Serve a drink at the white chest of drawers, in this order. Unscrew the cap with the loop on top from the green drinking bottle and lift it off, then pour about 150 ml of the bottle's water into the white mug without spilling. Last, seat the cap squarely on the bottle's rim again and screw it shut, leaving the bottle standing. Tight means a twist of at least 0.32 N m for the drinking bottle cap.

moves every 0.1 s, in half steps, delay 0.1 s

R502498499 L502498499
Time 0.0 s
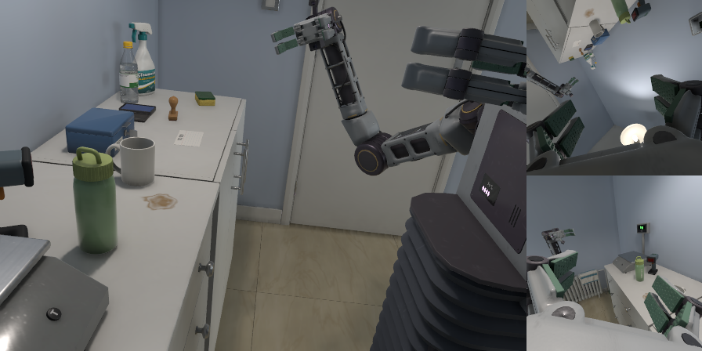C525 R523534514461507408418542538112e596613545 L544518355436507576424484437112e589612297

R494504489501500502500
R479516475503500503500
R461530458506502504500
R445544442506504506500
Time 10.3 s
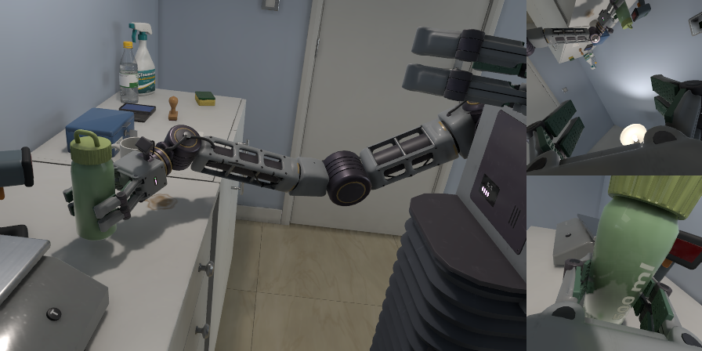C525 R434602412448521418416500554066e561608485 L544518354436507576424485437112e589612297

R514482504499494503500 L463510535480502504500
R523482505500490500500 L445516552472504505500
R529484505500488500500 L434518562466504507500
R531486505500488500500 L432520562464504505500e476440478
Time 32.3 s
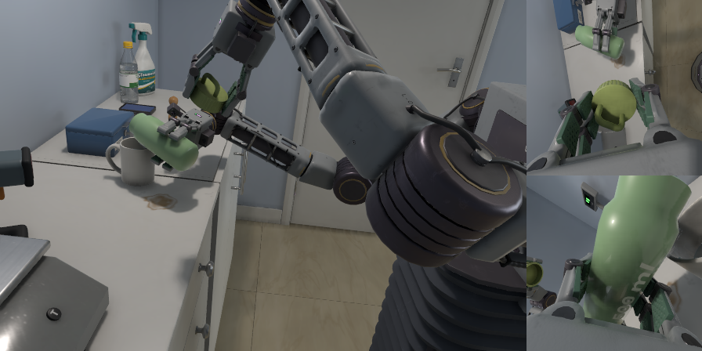C525 R456594467465506407479597514066e573619508 L482551431458588520591540514059e546543338

hold
hold
R512494486506500511500
R520492472514502523500e509514489
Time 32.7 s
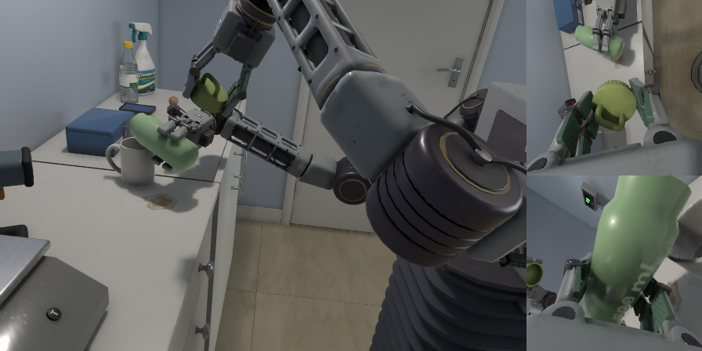C525 R456594467465506407479597514066e573619508 L482551431458588520591540514059e546543338

R524492458521502531500e512518486
R525492448525500538500
R521494443526500540500
R519498441526500540500 L501498497
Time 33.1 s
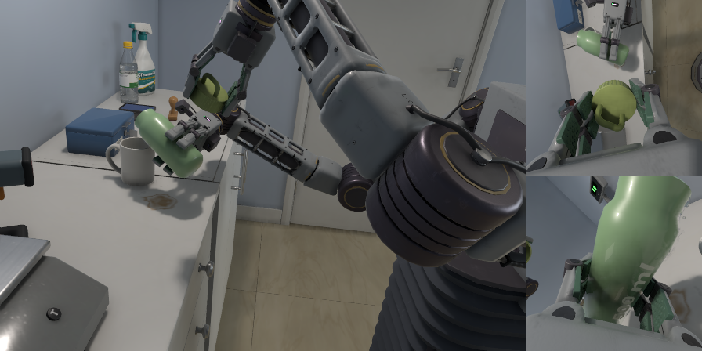C525 R460593460462510408462589525066e576623506 L482551431458589520591540514059e546543338

R515498443526502540500 L496498493499494496500
R513498443525502538500 L489498487497486490500
R512498441527500537500 L485496480495478485500
R513500443528500539500e505510482 L480498477494474483500
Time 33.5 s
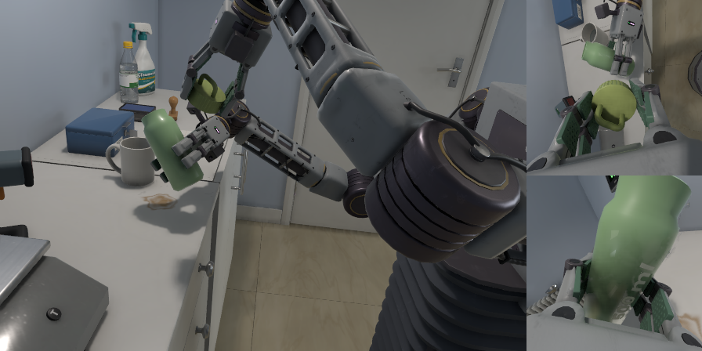C525 R463593447457516411438566542066e579626504 L481551430460590518591538517059e546542340

R513500443526502540500e508510480 L477500476492472482500
R512500441526502540500e508508485 L477500476492472482500
R510500442526500540500 L480500477492472482500
R510504442525500538500 L480508477492472482500
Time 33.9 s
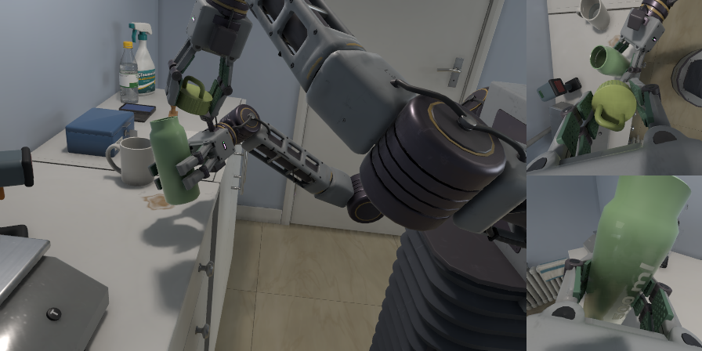C525 R466593433450520416422531554066e581628501 L475551425472596505590525535059e545538348

R509504443521502531500 L484514482493472484500
R507504445514502525500 L491522486494474483500
R509508455509500514500 L497532490496480487500
R507508468 L500538494495486491500
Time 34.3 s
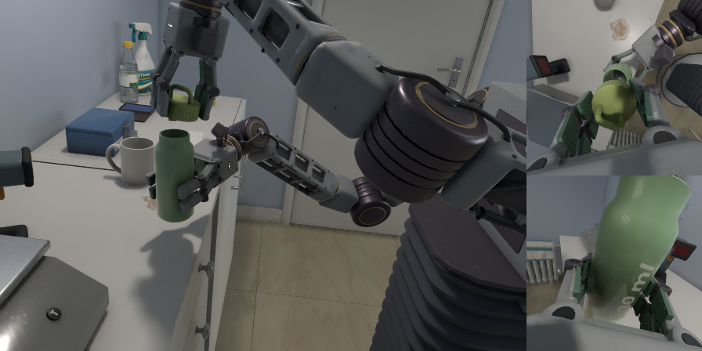C525 R467595421444521420418502557066e582630499 L471555421486599496584514553059e545537358

R505504484 L501534497
L502524499
L504512499
hold
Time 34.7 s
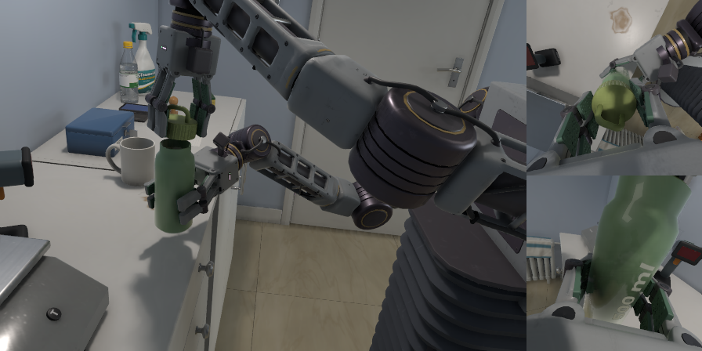C525 R468597416444521420418500557066e582630497 L470563421490599492581512558059e545540359

hold
R502496499
hold
L506506498e496520506
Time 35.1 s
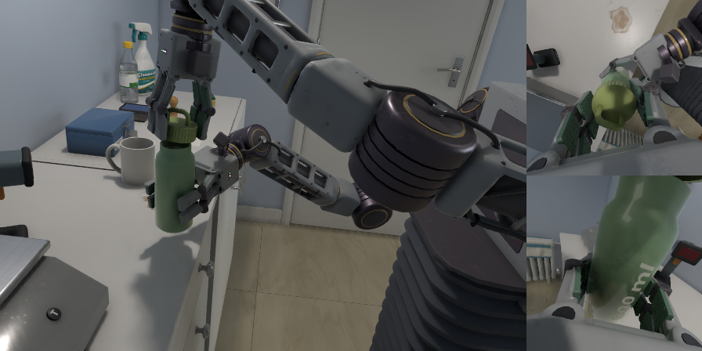C525 R468597416444521420418500557066e582630497 L470563420490599493581512558059e544540359

L508512498499500503500e494536502
L504512494e495530504
L500504494
L496498495501500497500
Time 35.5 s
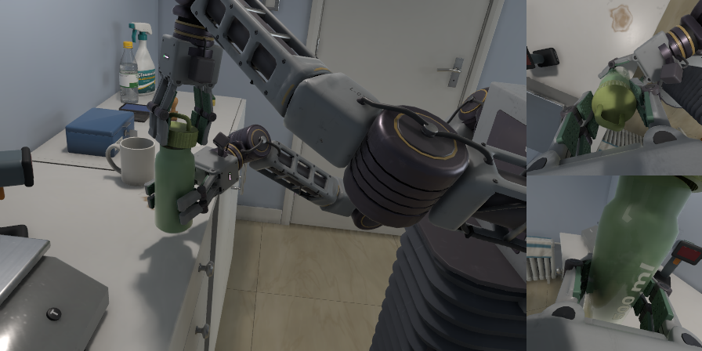C525 R468597416444521420418500557066e582631497 L470566420489599492581514558059e543545358

L497498497504500494500
L499500496508500491500
L501502497509500489500
L504502499507500489500
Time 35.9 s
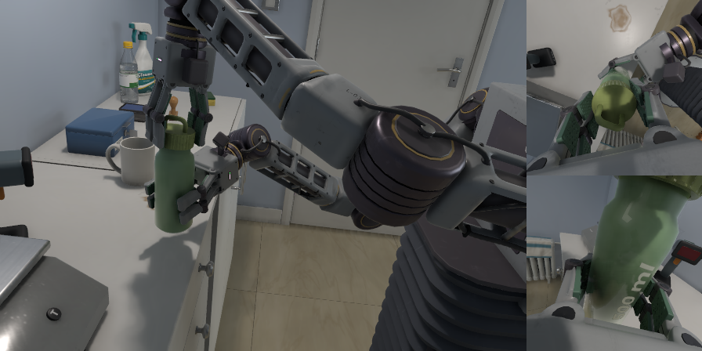C525 R468597416444522420418500557066e582630497 L469566419494600495581508558059e543545359

L506502500506500492500
hold
hold
hold
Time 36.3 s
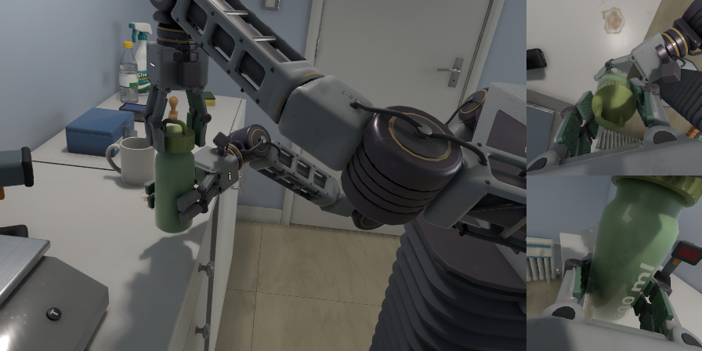C525 R468597416444521420418500557066e582631497 L469567419500600500581500558059e543546360

L504502499
L504508499500504500500
L504506499500520500500
R502496499500498500500 L504500499500540500500
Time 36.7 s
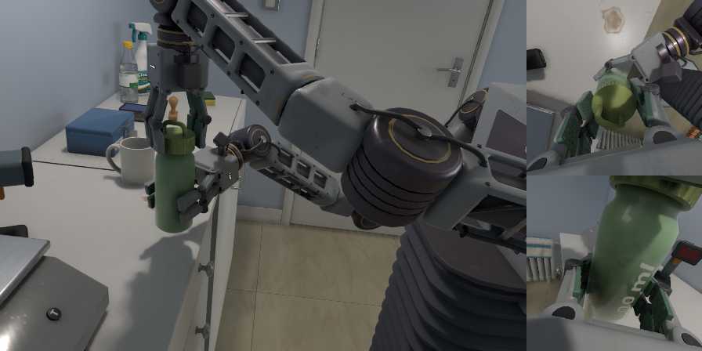C525 R468597416444521420418500557066e582630497 L470568419500600500582500558059e543547360

R502494499500496500500 L504498501500560500500e503482503
R503494501500494500500 L504498501500576500500e506466498
R502494499500494500500 L504496499500582500500e506466500
R502494499500494500500 L504498499500582500500
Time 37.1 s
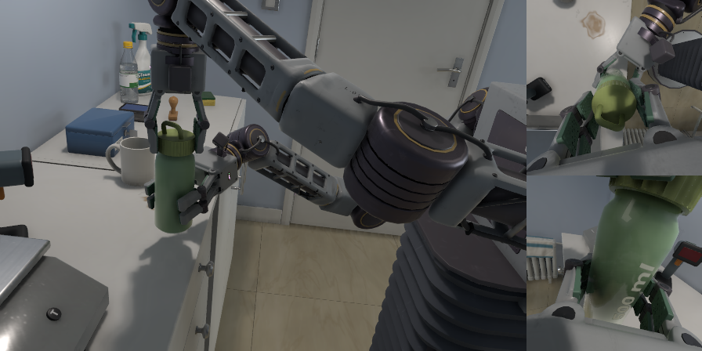C525 R468597416446521419417499555066e582630498 L469568419500600500597500526059e544543358

R504496499 L504498499500582500500
R504496499499496498500 L504498499500582500500
R504496499497494499500 L504498499500582500500
R502496499498494501500 L504498501500582500500
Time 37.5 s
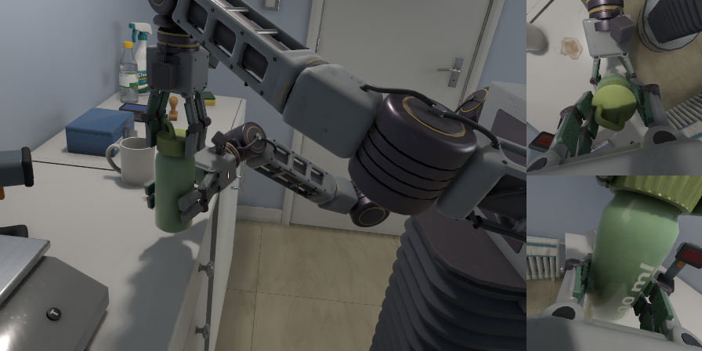C525 R468597416449521417415499552066e581629498 L469568419500600500590500457059e544541358

R502496499500494500500 L504498501500582500500
L504498499502582499500
R502496499499496498500 L504498499502582499500
R502496499497494499500 L504498499502582499500
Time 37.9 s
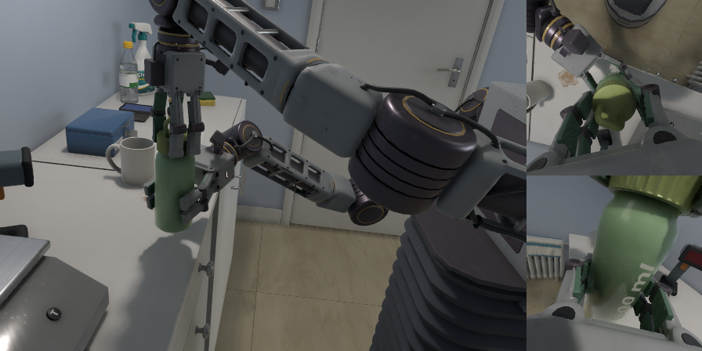C525 R468597416452521415413499549066e580628498 L469569419500600499548500412059e544541358

R502494499498494501500 L504498501500582500500
R502494499498494501500 L506498498502582499500
L506498498501582497500
R502496499499496498500 L506498498501582497500
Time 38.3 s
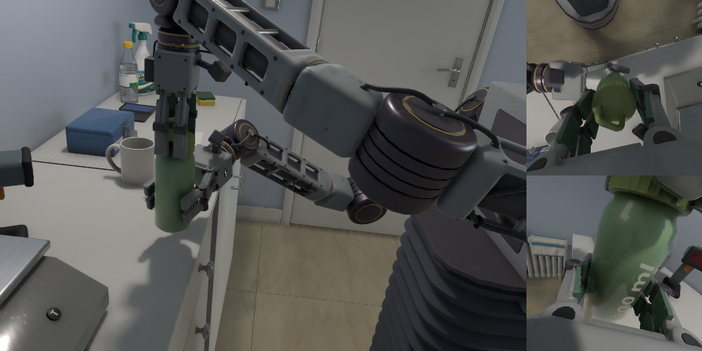C525 R468597416456521413411499545066e579627498 L469569419499600499488499401059e544540357

R503496501497494499500 L506498500501582497500
R503496501498494501500 L504500499501582497500
R500496500498494501500 L504498499499582498500
L506498498499582498500
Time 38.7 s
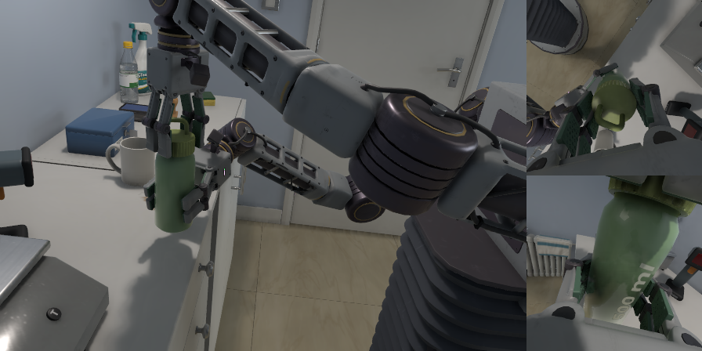C525 R468597416459521411409500542066e578626498 L469569419499600500432499426059e544540357

R503494501498496501500 L506498498501582497500
R503496501500494500500 L506498498501582497500
R503494501498494501500 L506498498499582498500
R502496499498496501500 L506500498499582498500
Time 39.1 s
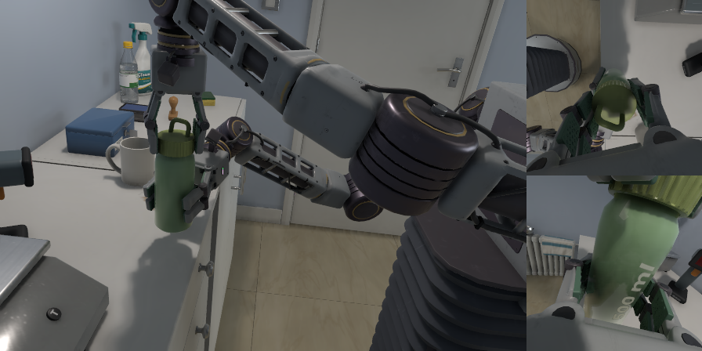C525 R468597416463521410407499538066e576625498 L469569419499600500402499480059e544540357

R502496499498496501500 L504498499499582498500
R503496501500494500500 L504498499499582498500
R501496502500494500500 L506498498499582498500
R503496501500496500500 L506498498499582498500
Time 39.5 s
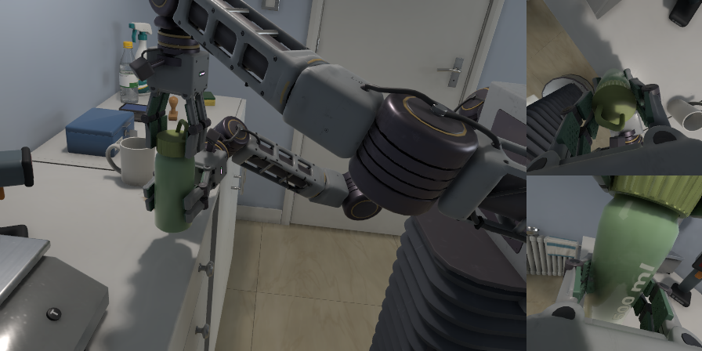C525 R468597416466521408406500534066e576624498 L469569419499600500409499541059e544540357

R503496501500496500500 L506498498499582498500
R503496501500494500500 L506498498499582498500
L504498499499582498500
R500496500500496500500 L504498499499582498500
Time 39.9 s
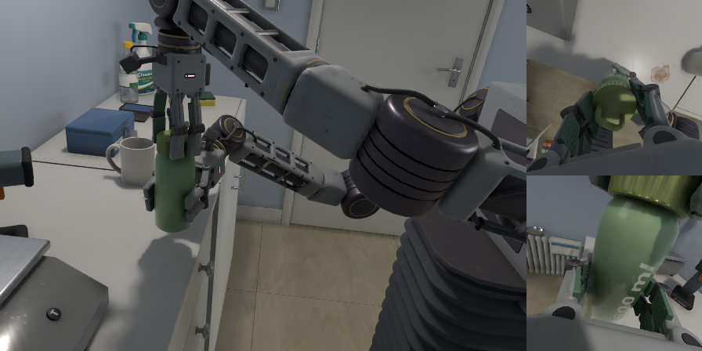C525 R468597416470521407405499531066e574623498 L470569419499600500450499587059e544541357

R503494501498494501500e489494487 L506498498497582499500
R503496501500494500500 L506498498497580499500
R502496499500496500500 L505498496499576498500
R502496499500496500500 L505498496499566498500
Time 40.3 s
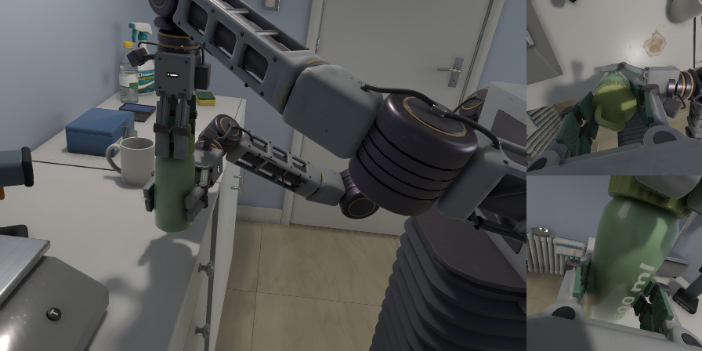C525 R468597416473521406404500527066e573623497 L469569420499600500510500600059e544541357

L506498498499554498500
R503496501499496498500 L506498498499542498500
L506498500497532499500
L506498498498520501500
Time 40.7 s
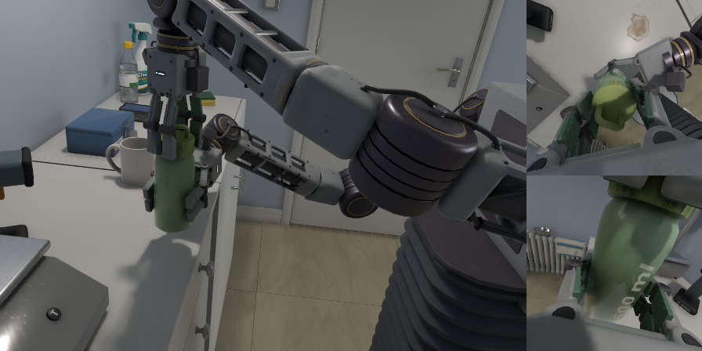C525 R468597416474521406404500526066e573622497 L469569419500600501548500588059e544541357

hold
hold
hold
L504496499500500500500
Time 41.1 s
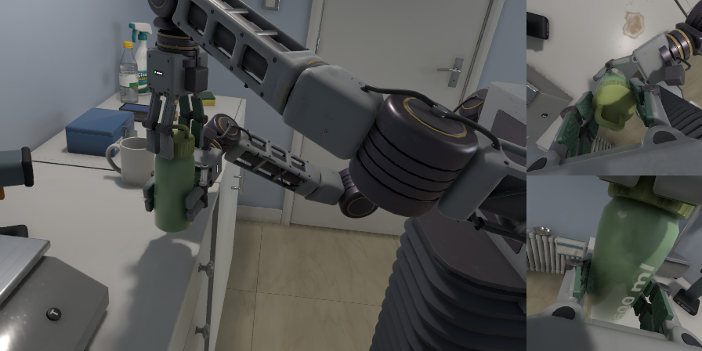C525 R468597416474521406404499526066e573622497 L469569419500600500554500584059e544541357

hold
hold
hold
hold
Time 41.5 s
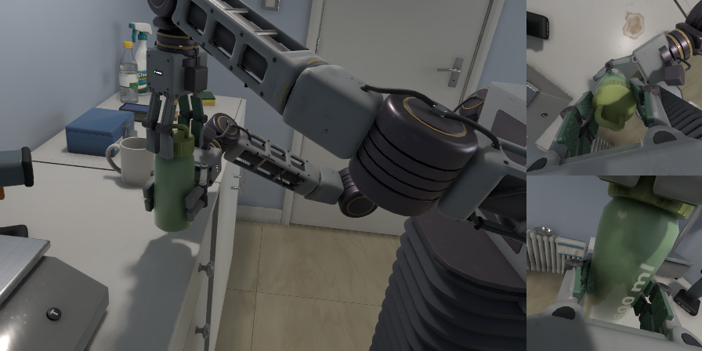C525 R468597416475521406403499526066e573622497 L469569419500600501554500584059e544541357

L504498499500502500532
hold
hold
hold
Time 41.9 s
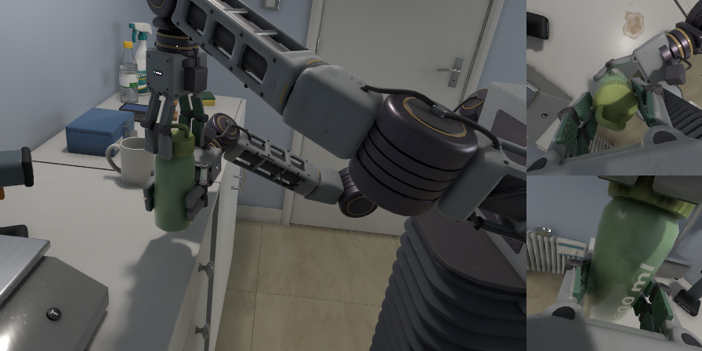C525 R468597416475521406403499525066e573622497 L469569419500600501554500584065e544541357

hold
hold
L506488498
L508472498500502500500
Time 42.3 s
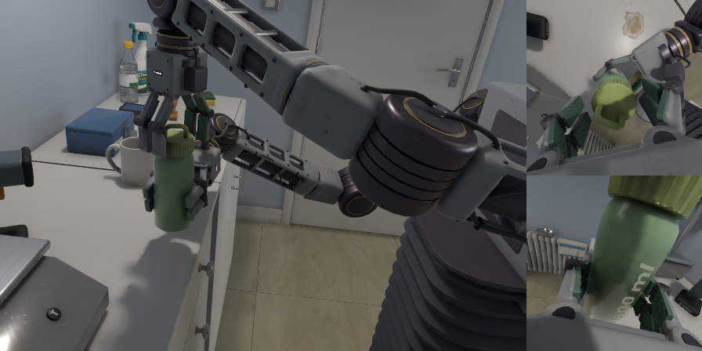C525 R468597416476521405403500525066e572621496 L469569419500600501555500584092e544541357

L511452496501502502500
L517436494503496510500
R493494498501502502500 L523430493508490518500
R475490495501506502500 L528438489512488523500
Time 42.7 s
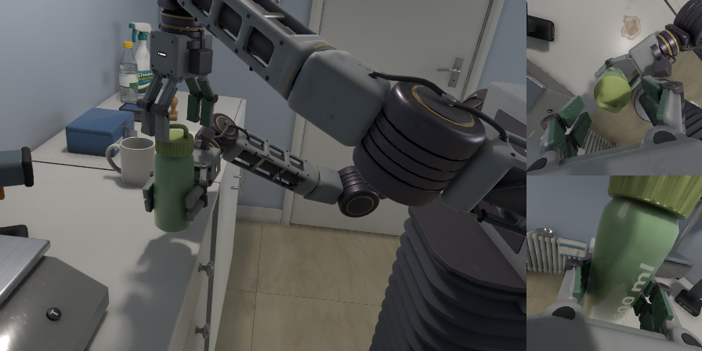C525 R468597416476521405403500525066e572621496 L471562419498600501555500583092e545537356

R453490492500512500500 L533448485514486525500
R427492490500520500500 L537458484514484525500
R408496490500526500500 L543462484515486527500
R402506490500530500500 L551466481515486527500
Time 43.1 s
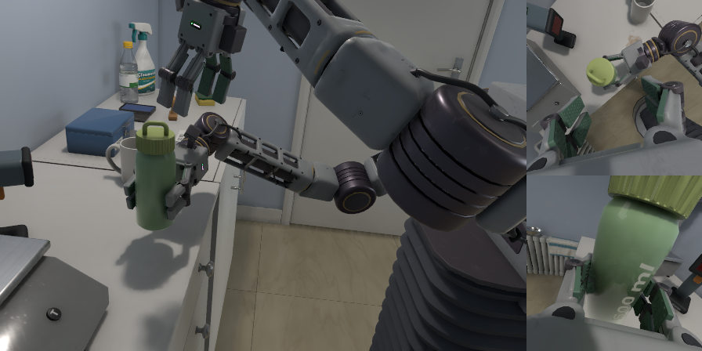C525 R458596415468521408405500533066e568617493 L478549416477597510545502589092e548535339

R407520492500530500500e471462455 L551472481514486525500
R426536493501524502500 L540480487513490519500
R452546495501518502500 L527490491508494510500
R475542502500512500500 L512496498503496503500
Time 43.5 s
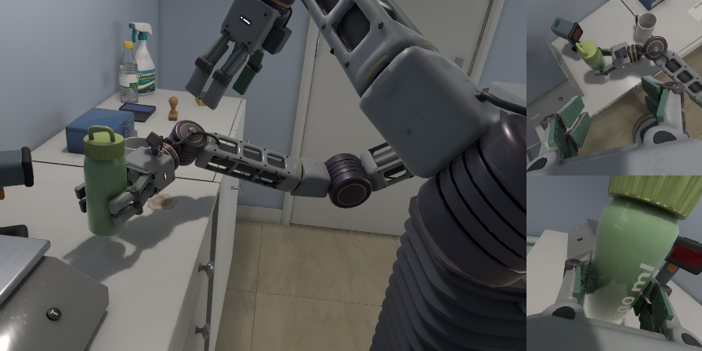C525 R438601412451521415413500550066e562609485 L487543412458589517536499593092e553536323

R491530505 L505496503
R501516504
R504508501 L503496501
R504502501
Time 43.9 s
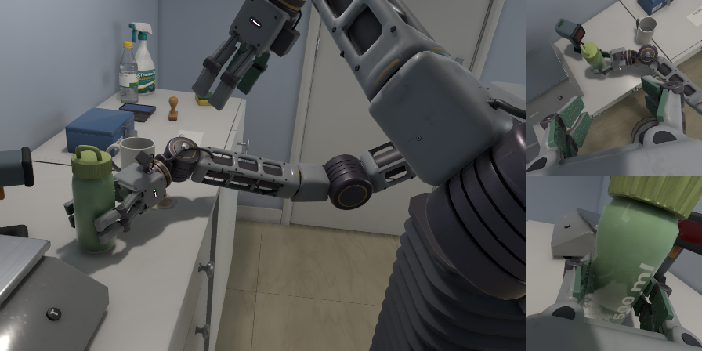C525 R434609412447521418416500554066e562609483 L489543412456588517534499594092e554537321

hold
hold
hold
hold
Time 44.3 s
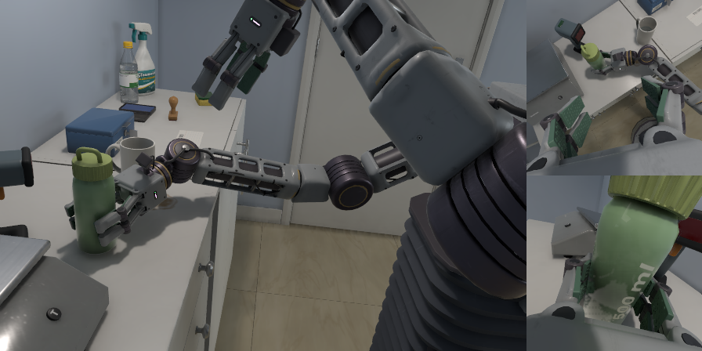C525 R434609412447521418416500554066e562610483 L489543412457588517534499594092e553537321

R503498501
L503498503
hold
hold
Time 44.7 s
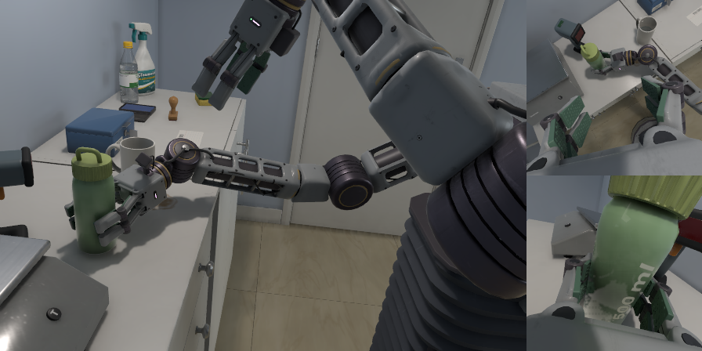C525 R434609412447521418416500554066e562609483 L489543412457588517534499594092e553537321

R503496501500500500500
hold
hold
L503496501
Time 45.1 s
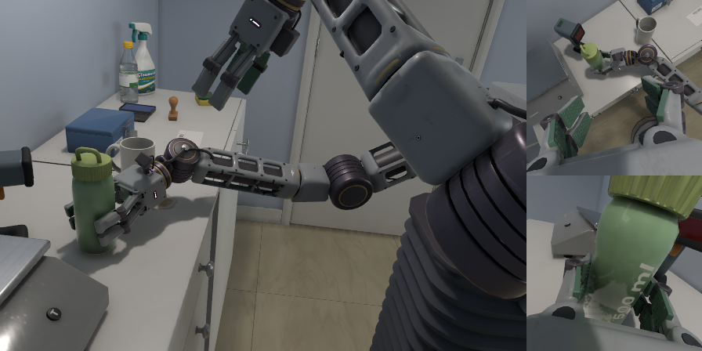C525 R434609412447522418416500554066e562609483 L489543412457588517534499594092e553537321

hold
hold
hold
hold
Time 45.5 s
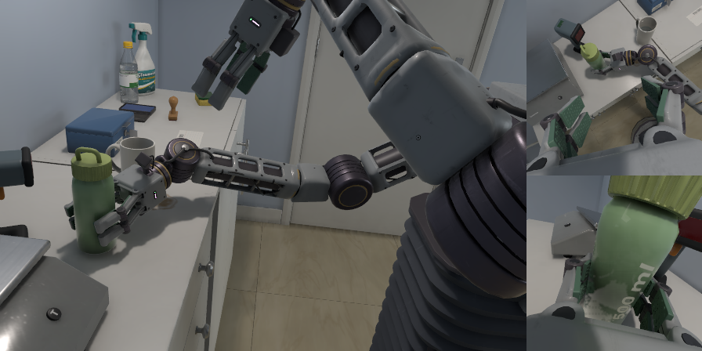C525 R434609412447522418416500554066e562609483 L488543412457588517534499594092e553537321

hold
R504496501500500500534
hold
R503496501
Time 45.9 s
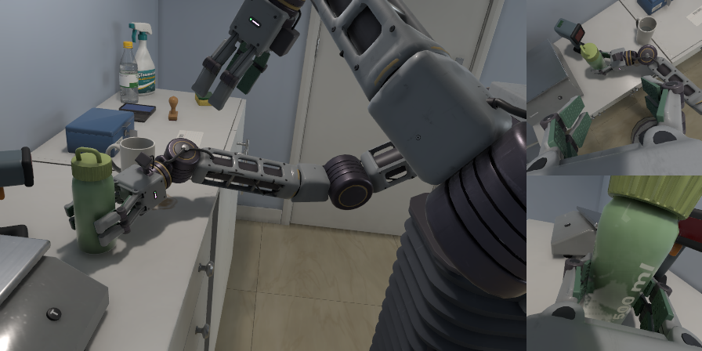C525 R434610412447522418416500554069e562609483 L488543412457588517534499594092e553537321

hold
hold
hold
R506494504
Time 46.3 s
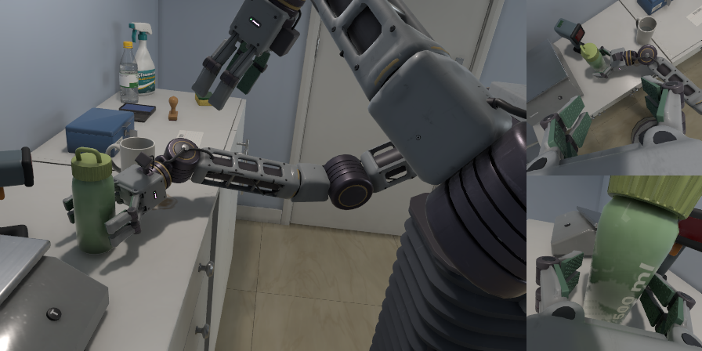C525 R434610412447522418416500554100e562609483 L488543412457588517534499594092e553537321

R514492518499500503500
R526490534
R536482553
R544472564502500499500
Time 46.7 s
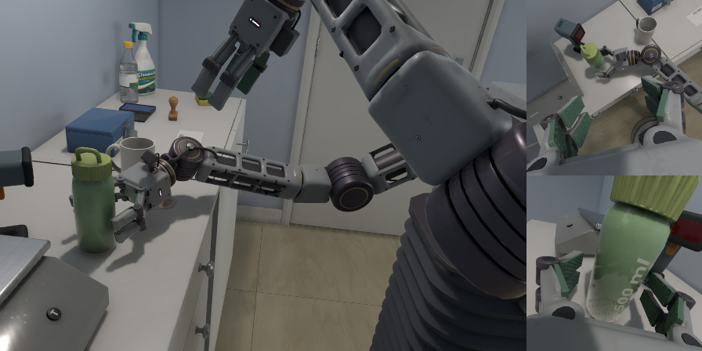C525 R436609414447521418416500554100e564613487 L488543412457588517534499594092e553537321

R545466567508498493500
R544460564517498488500e503494554
R541452560523500486500
R536452553523500486500
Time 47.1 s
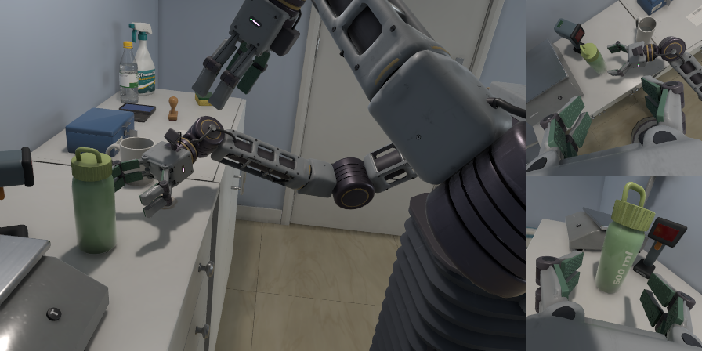C525 R446602430448529420416500554100e569617499 L489543412457588517534499594092e553537321

R525458538517498488500
R516472522510498492500
R508484510505500496500
hold
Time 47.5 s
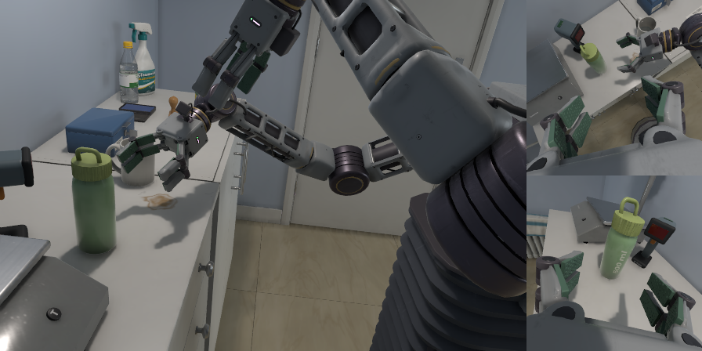C525 R451594438451543424416500554100e567612508 L489543412457588517534499594092e553537321

R502496499
hold
hold
hold
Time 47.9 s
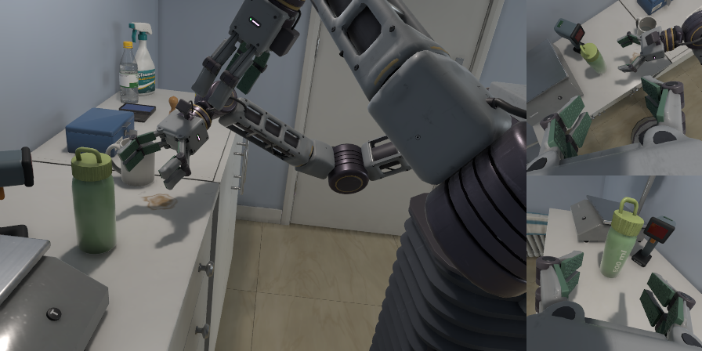C525 R451594439451544425416500554100e567611508 L488543412457588517534499594092e553537321

R503496497
hold
hold
hold
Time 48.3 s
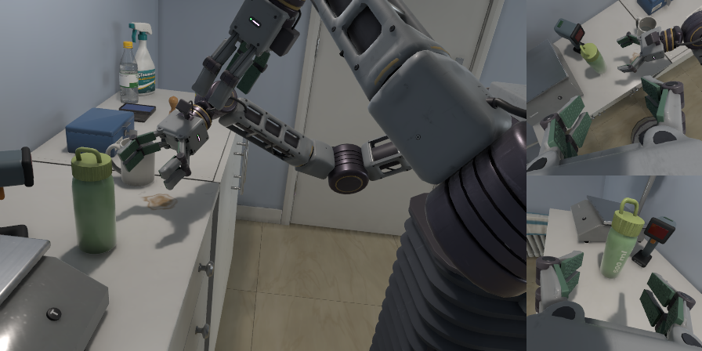C525 R451594438451544425416500554100e567611508 L488543412457588517534499594092e553537321

hold
hold
hold
hold
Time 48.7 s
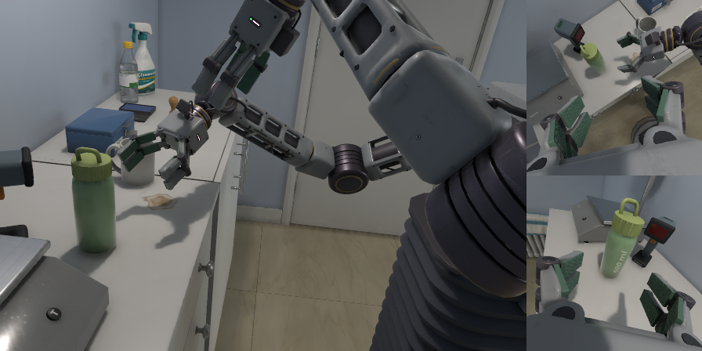C525 R451594438451544425416500554100e567611508 L488543412457588517534499594092e553537321

hold
hold
hold
hold
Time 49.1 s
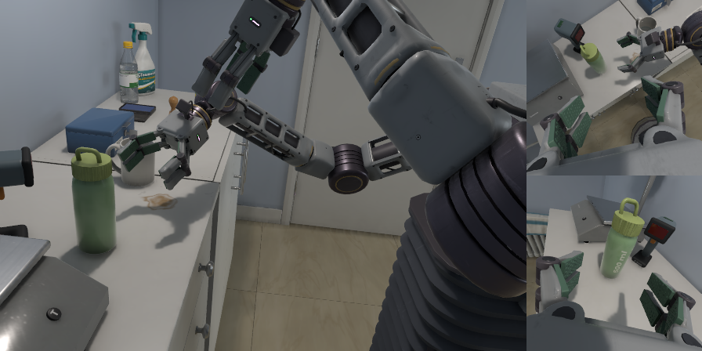C525 R451594438451544425416500554100e567611508 L488543412457588517534499594092e553537321

hold
hold
hold
hold
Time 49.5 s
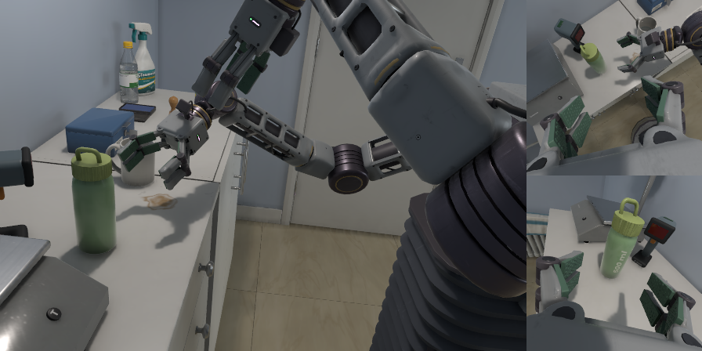C525 R451594438451544425416500554100e567611508 L488543412457588517534499594092e553537321

hold
hold
hold
hold
